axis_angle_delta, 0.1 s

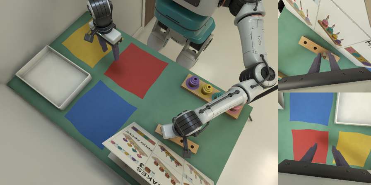R 476 -105 915, 0 0 -100, 0 -100 0, 64. L 575 340 823, 0 0 -100, 77 -64 0, 30. Base. Camera 749 289 1590, -28 -23 -93, -64 77 0

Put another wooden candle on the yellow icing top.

right position: 0.0 0.0 0.0
left position: 0.0 0.0 0.0; gripper: 2.5
base: 0.0 0.0 0.0
